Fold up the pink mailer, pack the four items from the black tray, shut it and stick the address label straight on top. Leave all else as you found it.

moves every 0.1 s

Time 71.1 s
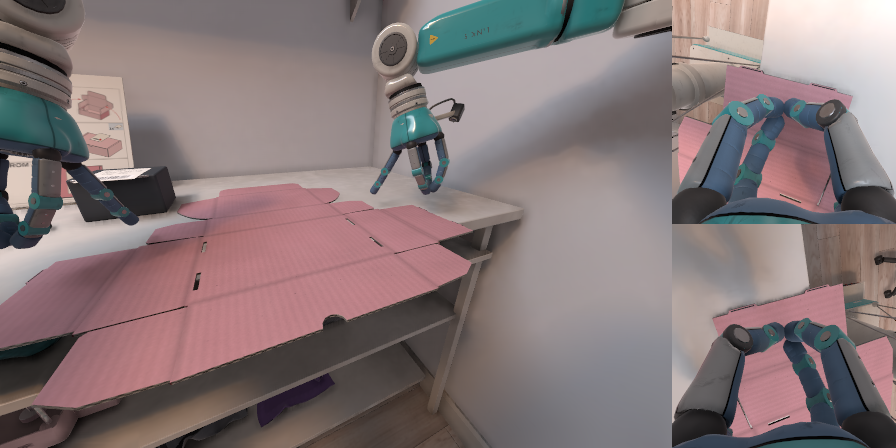C523 R541522349531593481448500414004t500492623i509500624m500509623r400500605e587463324 L425521297493593465402500519005t500509623i509500624m500491623r401500606e395449256 E479523

hold
Rr501500501 Lr500500499
B499500501
B490500504
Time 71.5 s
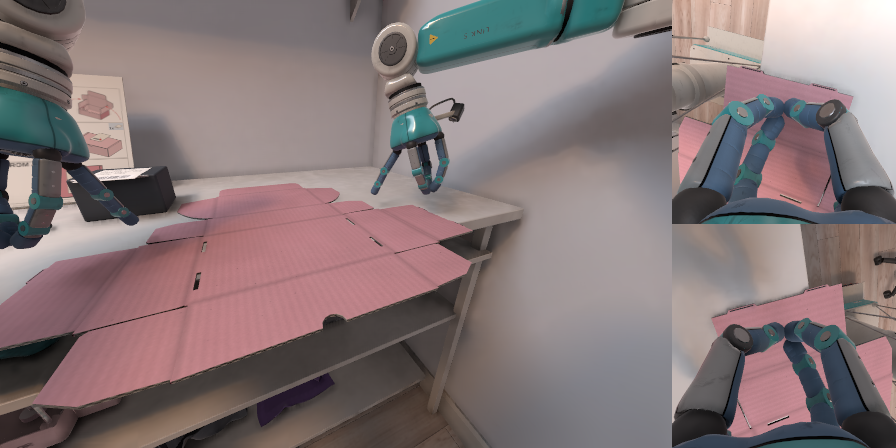C523 R541522349531593481449500414004t500492623i509500624m500509623r401500606e587463324 L425521297493593464402500519005t500509623i509500624m500491623r402500607e395449257 E479523

Lr497500497 B479500509
B474500514
B480500515
Lr499500499
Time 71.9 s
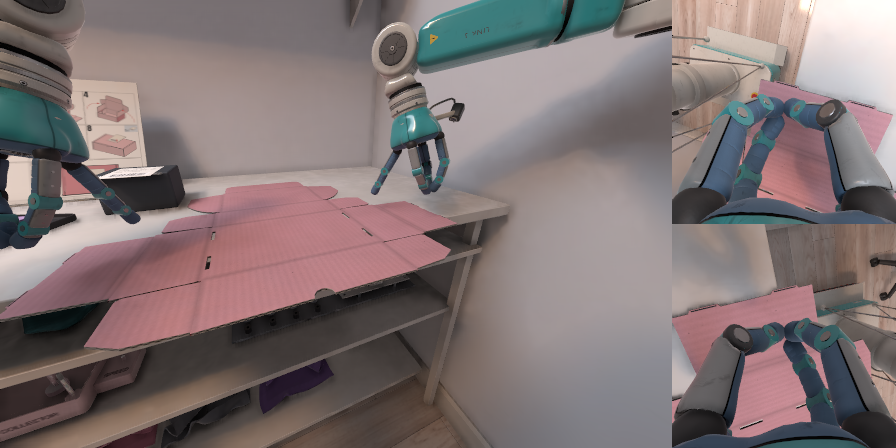C523 R541522349531593482449500414004t500492623i509500624m500509623r401500606e587463325 L425521297493593465402499519005t500509623i509500624m500491623r399500604e394449258 E479523

L499501502499500499500
L500500501r501500501
hold
Lr501500501
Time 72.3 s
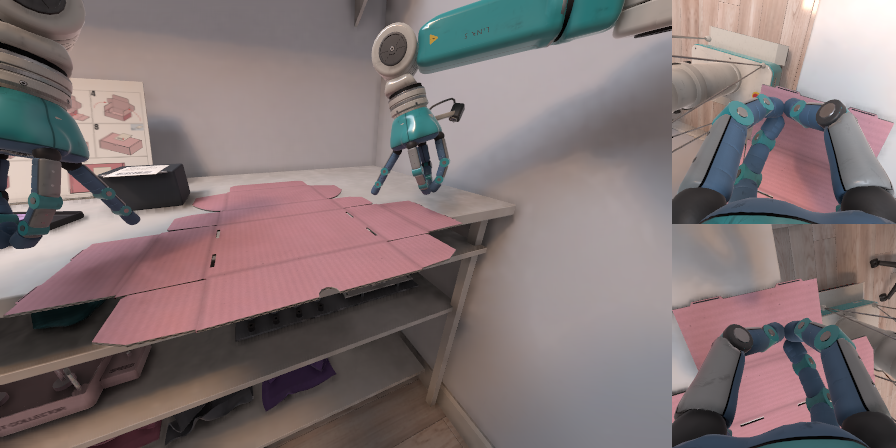C523 R541522349531593482449500414004t500492623i509500624m500509623r401500606e587463324 L425521297493593464402500519005t500509623i509500624m500491623r400500605e394449257 E479523

Lr501500501
Lr501500501
hold
hold
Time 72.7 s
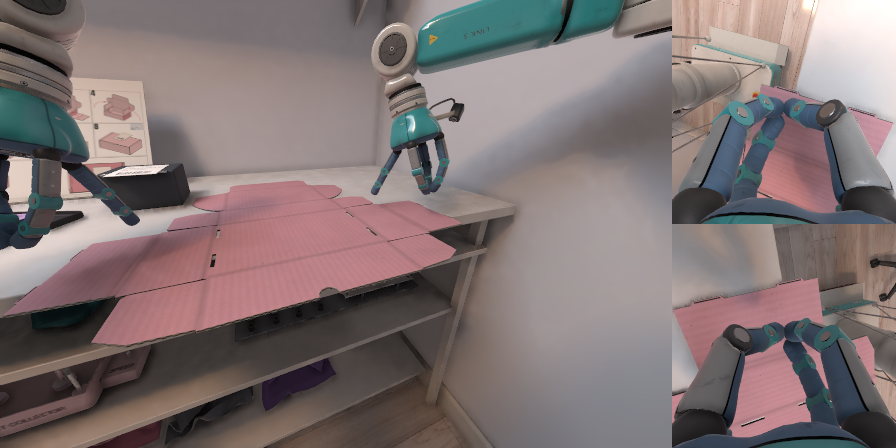C523 R541522349531593482449500414004t500492623i509500624m500509623r401500606e587463324 L425521297493593464402500519005t500509623i509500624m500491623r401500606e395449257 E479523

hold
R499499521505489506500 L520501505502499500500 B500500500
R499499542510479512500 L541503509505499499500
R500499551512475515500 L551503511506499499500
